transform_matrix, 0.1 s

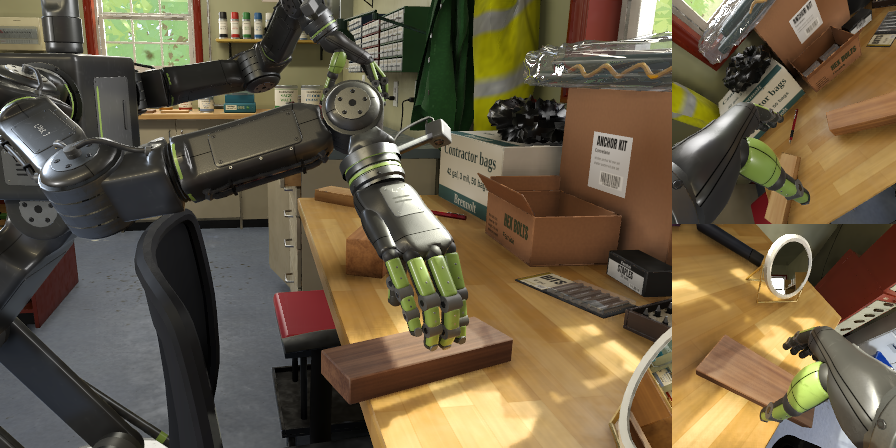R 604 -528 952, 7 3 -100, 44 -90 0, 89, tips 15 -5 124, 21 99 125, 4 99 125, -12 100 122, -28 99 104. L 551 102 1140, 0 0 -100, -100 0 0, 96, tips 15 12 123, 21 -106 124, 4 -106 125, -13 -107 122, -28 -104 102. Camera 508 -1079 1192, 1 97 -26, 100 -1 1
right matrix: 0.895 0.441 0.065 0.604 0.439 -0.898 0.034 -0.528 0.074 -0.002 -0.997 0.952; gripper: 0.089; thumb: 0.015 -0.005 0.124; index: 0.021 0.099 0.125; middle: 0.004 0.099 0.125; ring: -0.012 0.100 0.122; little: -0.028 0.099 0.104
left matrix: 0.003 -1.000 -0.002 0.551 -1.000 -0.003 0.003 0.102 -0.003 0.002 -1.000 1.140; gripper: 0.096; thumb: 0.015 0.012 0.123; index: 0.021 -0.106 0.124; middle: 0.004 -0.106 0.125; ring: -0.013 -0.107 0.122; little: -0.028 -0.104 0.102

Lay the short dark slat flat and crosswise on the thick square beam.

right matrix: 0.893 0.445 0.065 0.608 0.443 -0.896 0.035 -0.526 0.073 -0.002 -0.997 0.939; gripper: 0.090; thumb: 0.015 -0.006 0.125; ring: -0.013 0.100 0.122
left matrix: 0.003 -1.000 -0.001 0.551 -1.000 -0.003 0.001 0.102 -0.001 0.001 -1.000 1.140
